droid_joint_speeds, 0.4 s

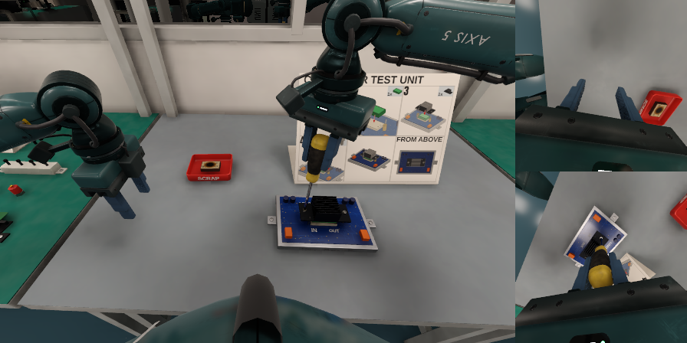R joints 110 34 -91 106 -71 95 -66, 407 -108 1006, 0 0 -100, 66 75 0, 29. L joints 84 61 -75 121 -88 99 -32, 380 245 921, 0 0 -100, 100 -4 0, 56. Torso joints 316. Base. Head 0 43. Camera 111 0 1249, 73 0 -68, 0 -100 0

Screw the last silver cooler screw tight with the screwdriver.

[0.17, -0.02, -0.20, -0.03, 0.11, -0.12, 2.05, 1.00, 0.01, 0.00, 0.00, 0.00, 0.01, 0.01, 0.00, 0.49, -0.003, 0.000, 0.000, 0.000, 0.00, 0.00]
